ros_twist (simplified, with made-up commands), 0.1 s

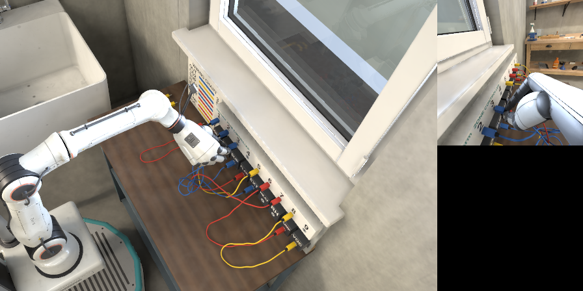R 689 -107 190, 64 -3 -77, -5 -100 0, 0, tips 20 54 176, 23 77 179, 9 61 96, -14 58 86, -30 57 77. Base. Camera 227 -631 1248, 35 43 -83, 83 -56 7

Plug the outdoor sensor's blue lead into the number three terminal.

twist: {linear: {x: 0.004, y: 0.002, z: -0.002}, angular: {x: 0.00, y: 0.00, z: 0.00}}
gripper: {position: 0.000}
thumb: {thumb_x: 0.000, thumb_y: 0.000, thumb_z: 0.000}
index: {index_x: 0.000, index_y: 0.000, index_z: 0.000}
middle: {middle_x: 0.000, middle_y: -0.001, middle_z: -0.012}
ring: {ring_x: 0.001, ring_y: 0.003, ring_z: -0.012}
little: {little_x: 0.000, little_y: 0.004, little_z: -0.010}
cmd_vel: {linear: {x: 0.000, y: 0.000}, angular: {z: 0.00}}
